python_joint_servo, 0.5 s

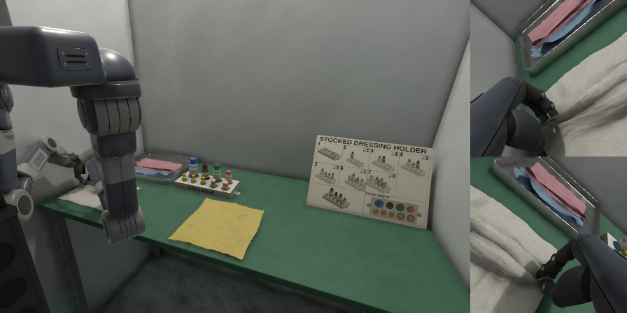R joints -61 10 3 95 -32 -79 54, 368 91 36, 6 4 -100, 100 7 6, 0, tips 14 40 123, 24 50 126, 6 59 123, -10 43 56, -22 42 51. L joints 53 -16 -19 117 19 -69 -38, 374 287 35, 6 0 -100, -100 1 -6, 0, tips 16 -41 122, 23 -56 124, 6 -55 123, -10 -43 56, -22 -42 51. Torso joints 599. Base. Camera -319 -621 541, 89 29 -36, 32 -95 3
right.servo_j([-1.073, 0.167, 0.054, 1.659, -0.556, -1.373, 0.948])
right.gripper.move(0.000)
right.move_thumb(0.014, 0.040, 0.123)
right.move_index(0.024, 0.050, 0.126)
right.move_middle(0.006, 0.059, 0.123)
right.move_ring(-0.010, 0.043, 0.056)
right.move_little(-0.022, 0.042, 0.051)
left.servo_j([0.920, -0.285, -0.330, 2.040, 0.328, -1.196, -0.665])
left.gripper.move(0.000)
left.move_thumb(0.016, -0.041, 0.122)
left.move_index(0.023, -0.056, 0.124)
left.move_middle(0.006, -0.055, 0.123)
left.move_ring(-0.010, -0.043, 0.056)
left.move_little(-0.022, -0.042, 0.051)
torso.move(0.599)
base.move(0.000, 0.000, 0.000)

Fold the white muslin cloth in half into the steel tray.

right.servo_j([-1.138, 0.191, 0.132, 1.709, -0.559, -1.427, 0.895])
right.move_thumb(0.016, 0.050, 0.120)
right.move_index(0.022, 0.041, 0.122)
right.move_middle(0.006, 0.058, 0.123)
right.move_ring(-0.010, 0.042, 0.056)
left.servo_j([0.911, -0.260, -0.340, 2.095, 0.312, -1.265, -0.617])
left.move_thumb(0.016, -0.046, 0.120)
left.move_index(0.023, -0.053, 0.123)
left.move_middle(0.006, -0.053, 0.123)
left.move_little(-0.021, -0.042, 0.051)
